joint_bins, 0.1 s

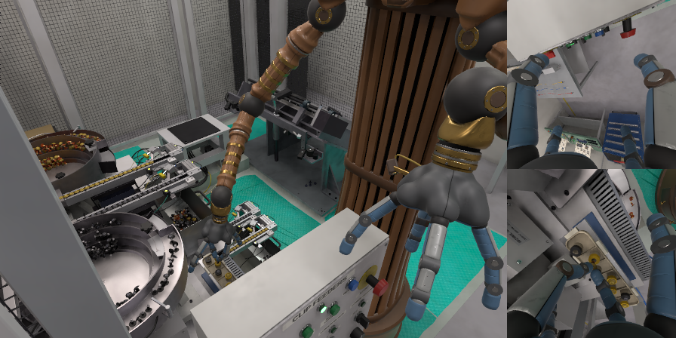R joints 61 40 -109 74 33 -53 -56, 646 -277 165, 23 2 -97, -6 100 0, 1, tips 0 -10 178, 128 0 171, 0 11 179, -128 0 171. L joints 71 72 -73 124 61 -101 63, 672 413 762, 39 10 -92, -85 -35 -40, 195, tips 0 110 179, 110 0 179, 0 -110 179, -110 0 179. Torso joints 631. Base. Camera 1075 503 1220, -52 -62 -58, -75 66 -5

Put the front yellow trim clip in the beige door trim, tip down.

128 128 128 127 128 128 128 0 128 128 128 128 128 128 128 128 128 128 128 128 128 128 128 128 128 128 128 255 128 128 128 128 128 128 128 128 128 128 128 128 128 128 128 128
